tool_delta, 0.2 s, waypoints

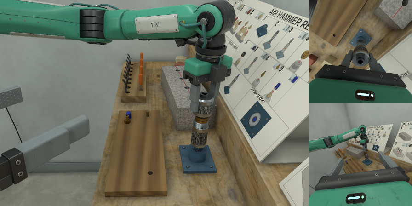R -126 146 244, 56 7 83, 83 0 -56, 110. L 128 311 565, -1 100 0, 85 1 52, 49. Base. Camera 498, 1 48 88, 100 -1 0

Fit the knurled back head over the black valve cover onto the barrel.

R500500500500500500500 L500500516500500500490 B500500500
